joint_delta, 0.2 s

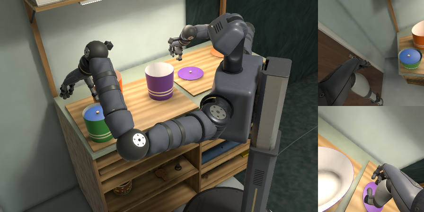R joints 96 90 -87 128 -121 86 -106, 443 -432 175, 2 -1 -100, 80 -59 2, 16, tips 17 25 107, 17 69 108, 6 44 74, -10 41 66, -21 39 59. L joints 116 60 -72 97 85 -98 36, 519 321 405, 0 0 -100, -100 0 0, 96, tips 15 12 123, 21 -106 124, 4 -106 125, -13 -107 122, -28 -104 102. Torso joints 643. Base. Camera -138 1104 1056, 34 -73 -59, -92 -38 -6

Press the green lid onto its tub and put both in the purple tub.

R477571493502480485510501t500500500i500500500m500500499r500500500l500500500 L500500500501500500500500 B500500500
